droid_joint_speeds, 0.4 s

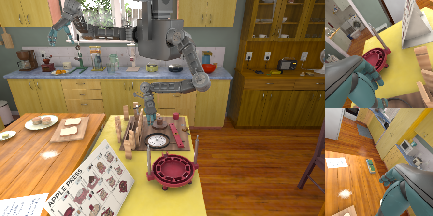R joints 92 43 -63 97 -115 94 -133, 602 -198 1525, 0 0 -100, 100 0 0, 96, tips 15 -12 123, 21 106 124, 4 106 125, -13 107 122. L joints 21 49 -70 121 6 -104 125, 350 246 1050, 0 0 -100, -52 -86 0, 27, tips 15 -26 125, 23 -68 125, 6 -68 125, -10 -40 66. Torso joints 738. Base. Camera 1124 1054 1692, -67 -60 -44, -67 74 0

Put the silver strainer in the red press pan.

[0.00, 0.00, 0.00, 0.00, 0.00, 0.00, 0.00, 0.00, 0.000, 0.000, 0.000, 0.000, 0.000, 0.000, 0.000, 0.000, 0.000, 0.000, 0.000, 0.000, -0.30, -0.22, -0.04, -0.43, -0.17, 0.12, 0.45, 0.71, 0.000, 0.000, 0.000, 0.000, 0.000, 0.000, 0.000, 0.000, 0.000, 0.000, 0.000, 0.000, 0.000, 0.000, 0.000, 0.000]
